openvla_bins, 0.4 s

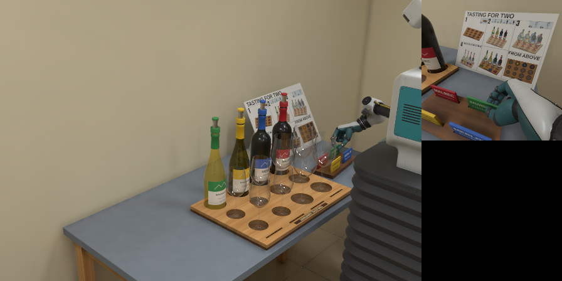R 572 29 2325, -37 93 -4, -78 -29 55, 3, tips 17 41 123, 21 60 124, 4 59 123, -10 40 66, -22 39 59. Base. Camera 989, 0 -92 -39

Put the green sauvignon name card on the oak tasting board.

126 117 121 129 127 130 0 127 131 127 128 127 128 128 127 128 128 128 128 128 128 128 128 128 128
